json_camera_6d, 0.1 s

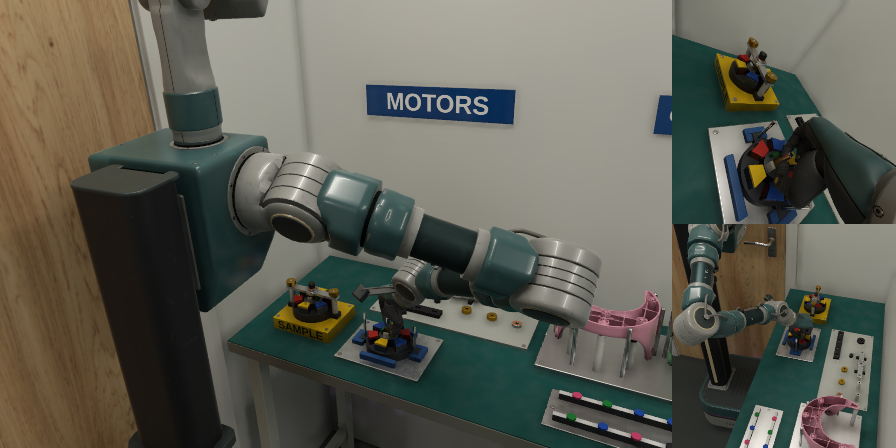R 115 222 1183, 3 87 48, -22 -46 86, 0, tips 18 35 105, 19 53 107, 7 45 63, -10 42 56, -22 42 51. Base. Camera 737, -7 -91 -41
{"arm": {"position": [0.115, 0.222, 1.183], "rotation": [-0.974, 0.136, -0.181, -0.224, -0.465, 0.857], "gripper": 0.000, "thumb": [0.018, 0.035, 0.105], "index": [0.019, 0.053, 0.107], "middle": [0.007, 0.045, 0.063], "ring": [-0.010, 0.042, 0.056], "little": [-0.022, 0.042, 0.051]}, "base": [0.000, 0.000, 0.000]}

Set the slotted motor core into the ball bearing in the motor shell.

{"arm": {"position": [0.115, 0.236, 1.187], "rotation": [-0.975, 0.133, -0.180, -0.222, -0.459, 0.860], "gripper": 0.000, "thumb": [0.020, 0.049, 0.099], "index": [0.022, 0.040, 0.099], "middle": [0.007, 0.044, 0.064], "ring": [-0.011, 0.042, 0.056], "little": [-0.021, 0.041, 0.052]}, "base": [0.000, 0.000, 0.000]}
